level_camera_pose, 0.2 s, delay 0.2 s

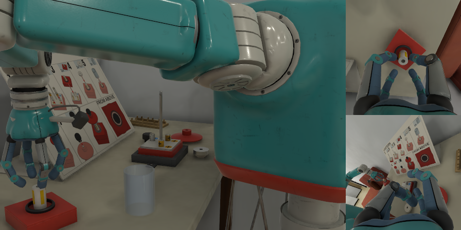R 87 136 1157, -95 17 -26, 17 99 5, 6, tips 0 23 85, 20 0 123, 0 43 123, -20 0 123. L -238 269 642, 0 100 0, 59 0 -81, 39, tips 0 26 123, 27 0 123, 0 -27 123, -26 0 123. Base. Camera 357, 0 24 97, 100 0 0
R522534539405517474517599505006t500500500i500500500m500500500r500500500 L441567410500600500559500419039t500500500i500500500m500500500r500500500 B500500500

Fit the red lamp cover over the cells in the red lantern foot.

R522534539405517474517599504006t500500499r500500501 L441573410500600500559500419026t500492500i494500500m500506500r508500500
